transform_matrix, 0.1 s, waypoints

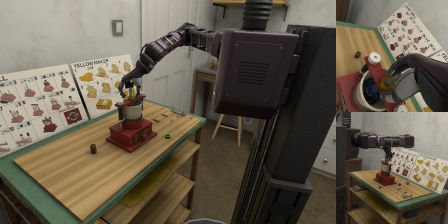R 451 -134 220, -1 1 -100, 99 15 -1, 41, tips 12 12 105, 20 67 105, 5 66 105, -8 33 54, -18 32 48. Base. Camera 150 594 523, 17 -89 -43, -98 -21 5
matrix: -0.148 0.989 -0.008 0.451 0.989 0.148 0.014 -0.134 0.015 -0.006 -1.000 0.220; gripper: 0.041; thumb: 0.012 0.012 0.105; index: 0.020 0.067 0.105; middle: 0.005 0.066 0.105; ring: -0.008 0.033 0.054; little: -0.018 0.032 0.048
base: 0.000 0.000 0.000

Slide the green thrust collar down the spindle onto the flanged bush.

matrix: -0.148 0.989 -0.013 0.451 0.989 0.148 0.006 -0.134 0.008 -0.012 -1.000 0.266; index: 0.020 0.066 0.105; ring: -0.009 0.034 0.054; little: -0.017 0.032 0.049
